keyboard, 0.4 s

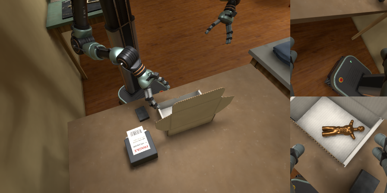R 13 612 431, 55 78 -30, -49 1 -87, 106, tips 0 -62 146, 12 61 147, -12 61 147. L 376 625 850, -42 59 -68, -89 -41 20, 126, tips 0 75 145, 12 -74 147, -12 -74 147. Base. Camera 763, -9 81 57, 99 10 0

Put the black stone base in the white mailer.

R> a65 f25 w4 i1 e19 j4 x21 thumb 0 8 0 index 0 -7 0 middle 0 -8 0
